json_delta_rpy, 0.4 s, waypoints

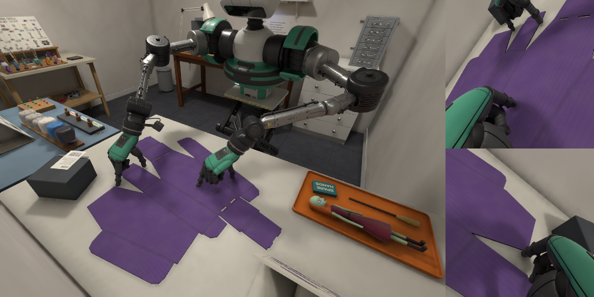R 691 -73 795, -5 0 -100, 100 6 -5, 60, tips 15 -2 124, 17 103 125, 6 43 74, -9 40 66, -21 39 59. L 541 173 793, -1 0 -100, -82 57 1, 71, tips 16 11 122, 15 -106 123, 6 -43 74, -10 -40 66, -21 -39 59. Base. Camera 917 463 1272, -66 -47 -59, -59 80 3

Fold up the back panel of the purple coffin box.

{"right": {"position": {"x": -13.9, "y": -4.1, "z": 12.2}, "rotation": {"roll": 0.0, "pitch": -1.5, "yaw": -2.7}, "grip": 0.60, "thumb": {"thumb_x": 0.0, "thumb_y": -0.2, "thumb_z": 0.0}, "index": {"index_x": -1.3, "index_y": -6.2, "index_z": 0.0}, "middle": {"middle_x": 0.0, "middle_y": 0.1, "middle_z": 0.0}, "ring": {"ring_x": -0.1, "ring_y": -0.6, "ring_z": -0.7}, "little": {"little_x": 0.3, "little_y": 0.0, "little_z": -0.4}}, "left": {"position": {"x": -0.1, "y": 0.6, "z": -5.1}, "rotation": {"roll": 0.2, "pitch": 0.3, "yaw": 0.1}, "grip": 0.57, "thumb": {"thumb_x": 0.8, "thumb_y": -4.3, "thumb_z": 1.1}, "index": {"index_x": 1.0, "index_y": 1.0, "index_z": 0.0}, "middle": {"middle_x": -0.2, "middle_y": -0.4, "middle_z": 0.4}, "ring": {"ring_x": -0.1, "ring_y": -0.2, "ring_z": 0.0}, "little": {"little_x": -0.1, "little_y": -0.4, "little_z": -0.3}}, "base": {"forward": -0.1, "left": 0.0, "turn_left": 0.0}}
